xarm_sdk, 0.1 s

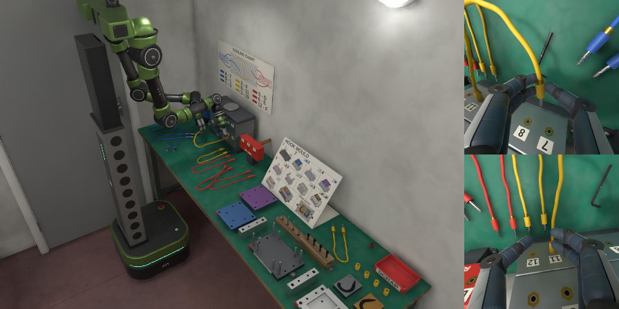R 501 -195 945, 7 10 -99, 0 99 10, 28, tips 0 -23 146, 12 22 146, -12 22 147. L 468 8 893, 10 -36 -93, 3 93 -36, 8, tips 0 12 144, 12 -13 146, -12 -13 147. Base. Camera -477 -1852 2150, 44 69 -57, 84 -54 -1
right.set_servo_cartesian([500.7, -194.8, 944.5, 174.0, 3.8, 179.7])
right.set_gripper_position(192)
right.move_thumb(0.0, -23.2, 145.7)
right.move_index(11.5, 22.3, 146.2)
right.move_middle(-11.5, 22.4, 146.6)
left.set_servo_cartesian([467.7, 8.2, 892.6, -158.9, 5.8, -179.7])
left.set_gripper_position(54)
left.move_thumb(0.0, 11.9, 144.2)
left.move_index(11.5, -12.9, 146.4)
left.move_middle(-11.5, -13.5, 147.2)
base.move(0.0, 0.0, 0.0)

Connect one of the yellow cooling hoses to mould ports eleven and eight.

right.set_servo_cartesian([469.1, -232.6, 959.9, 166.3, 4.4, 178.6])
right.set_gripper_position(191)
right.move_thumb(0.0, -23.7, 145.7)
right.move_index(11.5, 22.3, 146.1)
right.move_middle(-11.5, 22.3, 146.7)
left.set_servo_cartesian([480.5, -12.3, 899.3, -176.0, 8.8, -184.5])
left.set_gripper_position(0)
left.move_thumb(0.0, -9.2, 133.6)
left.move_index(11.5, 3.4, 139.3)
left.move_middle(-11.5, 5.8, 138.3)
